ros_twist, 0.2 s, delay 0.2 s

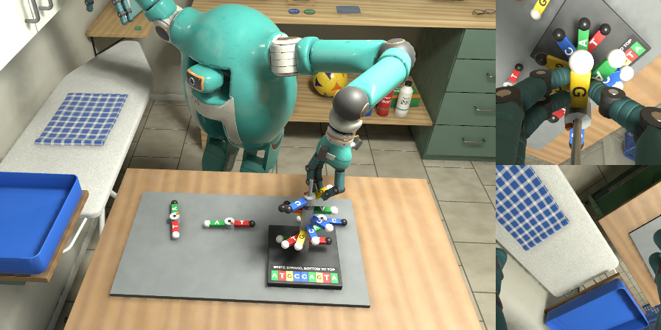R 312 -201 460, 0 0 -100, 0 100 0, 126, tips 0 -75 146, 12 74 147, -12 74 147. L 385 528 217, 13 -10 -99, 40 91 -4, 12, tips 0 16 145, 12 -13 148, -12 -13 146. Base. Camera 1139 822 949, -64 -43 -64, -56 83 0

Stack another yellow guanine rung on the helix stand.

right_twist: {linear: {x: 0.000, y: 0.000, z: 0.000}, angular: {x: 0.00, y: 0.00, z: 0.00}}
right_gripper: {position: 0.126}
right_thumb: {thumb_x: 0.000, thumb_y: 0.000, thumb_z: 0.000}
right_index: {index_x: 0.000, index_y: 0.000, index_z: 0.000}
right_middle: {middle_x: 0.000, middle_y: 0.000, middle_z: 0.000}
left_twist: {linear: {x: 0.001, y: 0.000, z: -0.019}, angular: {x: 0.00, y: 0.00, z: 0.00}}
left_gripper: {position: 0.000}
left_thumb: {thumb_x: 0.000, thumb_y: 0.000, thumb_z: 0.000}
left_index: {index_x: 0.000, index_y: 0.000, index_z: 0.000}
left_middle: {middle_x: 0.000, middle_y: 0.000, middle_z: 0.000}
cmd_vel: {linear: {x: 0.000, y: 0.000}, angular: {z: 0.00}}
